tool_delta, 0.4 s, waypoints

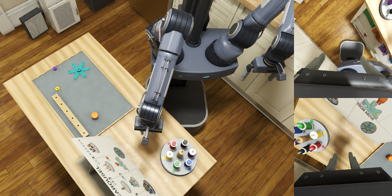R 50 1026 354, 0 100 0, -100 0 9, 34. L 513 891 560, 0 100 0, -100 0 -1, 110. Base. Camera 1185, 4 89 45, 100 -5 0

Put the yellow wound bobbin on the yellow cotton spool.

R434639520500500500500 L500501500500500500500 B500500500
